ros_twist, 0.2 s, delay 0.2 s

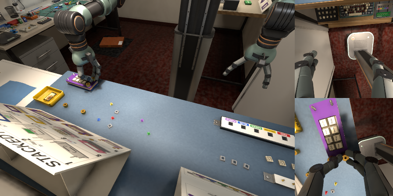R 377 -354 50, 1 0 -100, -98 22 -1, 5, tips 0 -11 145, 12 12 146, -12 12 146. L 173 263 62, -1 -1 -100, -13 -99 1, 126, tips 0 75 145, 12 -74 147, -12 -74 147. Base. Camera 749 74 471, -61 -27 -75, -37 93 -3

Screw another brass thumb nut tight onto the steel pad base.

right_twist: {linear: {x: -0.001, y: -0.005, z: 0.001}, angular: {x: 0.00, y: 0.01, z: -0.17}}
right_gripper: {position: 0.000}
right_thumb: {thumb_x: 0.000, thumb_y: 0.000, thumb_z: 0.000}
right_index: {index_x: 0.000, index_y: 0.000, index_z: 0.000}
right_middle: {middle_x: 0.000, middle_y: 0.000, middle_z: 0.000}
left_twist: {linear: {x: 0.000, y: 0.000, z: 0.000}, angular: {x: 0.00, y: 0.00, z: 0.00}}
left_gripper: {position: 0.126}
left_thumb: {thumb_x: 0.000, thumb_y: 0.000, thumb_z: 0.000}
left_index: {index_x: 0.000, index_y: 0.000, index_z: 0.000}
left_middle: {middle_x: 0.000, middle_y: 0.000, middle_z: 0.000}
cmd_vel: {linear: {x: 0.000, y: 0.000}, angular: {z: 0.00}}
